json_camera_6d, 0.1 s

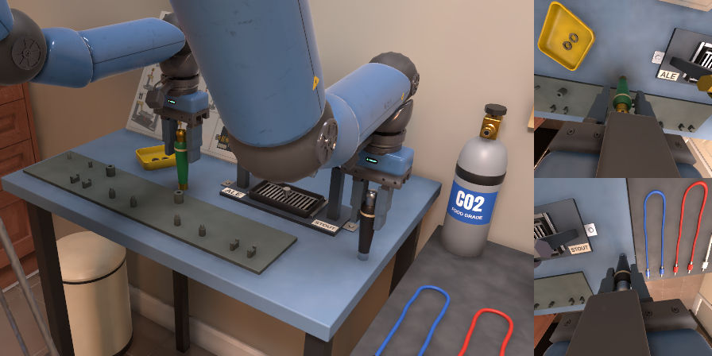R 161 61 854, -5 89 46, 85 28 -45, 28. L -163 -51 1040, -5 89 46, 84 28 -46, 45. Base. Camera 1360, 4 -89 -46
{"right": {"position": [0.161, 0.061, 0.854], "rotation": [0.531, -0.365, 0.765, 0.846, 0.278, -0.454], "gripper": 0.028}, "left": {"position": [-0.163, -0.051, 1.040], "rotation": [0.534, -0.367, 0.762, 0.844, 0.279, -0.457], "gripper": 0.045}, "base": [0.000, 0.000, 0.000]}

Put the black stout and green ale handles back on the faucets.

{"right": {"position": [0.161, 0.061, 0.855], "rotation": [0.531, -0.366, 0.764, 0.846, 0.278, -0.455], "gripper": 0.000}, "left": {"position": [-0.163, -0.051, 1.040], "rotation": [0.534, -0.366, 0.762, 0.844, 0.280, -0.457], "gripper": 0.005}, "base": [0.000, 0.000, 0.000]}
